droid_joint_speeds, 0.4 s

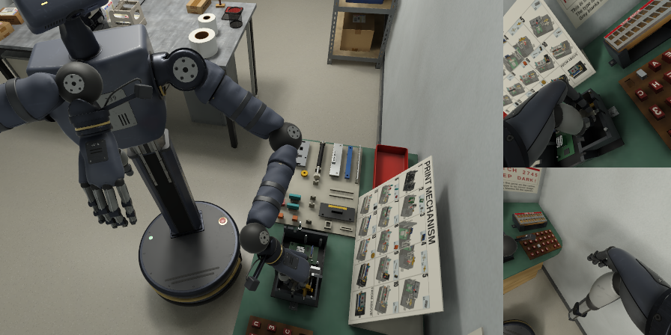R joints 121 8 -84 103 85 -96 95, 435 73 476, 0 0 -100, 100 0 0, 96, tips 15 -12 123, 21 106 124, 4 106 125, -13 107 122, -28 104 102. L joints 35 47 -48 92 18 -89 97, 557 384 77, 5 -1 -100, -46 -89 -1, 0, tips 15 -35 124, 16 -54 126, 7 -45 63, -10 -43 56, -22 -42 51. Torso joints 830. Base. Camera 861 269 1020, -61 7 -79, 22 97 -8

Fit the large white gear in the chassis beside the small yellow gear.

[0.00, 0.00, 0.00, 0.00, 0.00, 0.00, -0.01, 0.00, 0.000, 0.000, 0.000, 0.000, 0.000, 0.000, 0.000, 0.000, 0.000, 0.000, 0.000, 0.000, 0.000, 0.000, 0.000, 0.11, -0.13, -0.06, -0.16, -0.03, -0.19, -0.06, 1.00, 0.000, 0.000, 0.000, 0.000, 0.000, 0.000, 0.000, 0.000, 0.000, 0.000, 0.000, 0.000, 0.000, 0.000, 0.000, 0.000, 0.000, 0.000, 0.000]
